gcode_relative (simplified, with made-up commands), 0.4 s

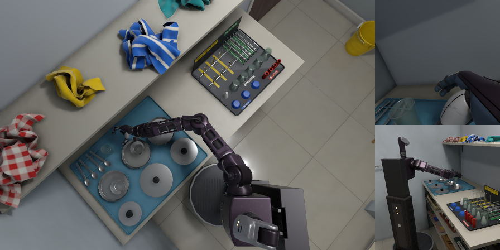R 656 -361 105, 65 55 -52, 67 -73 7, 62, tips 12 2 104, 20 77 105, 5 77 105, -8 34 55, -18 33 50. Base. Camera 281 -178 1290, 0 -21 -98, -100 0 0

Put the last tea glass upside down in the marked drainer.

G91 G1 X17.5 Y8.5 Z-1.2 A2.8 B1.2 C0.7 S62.9
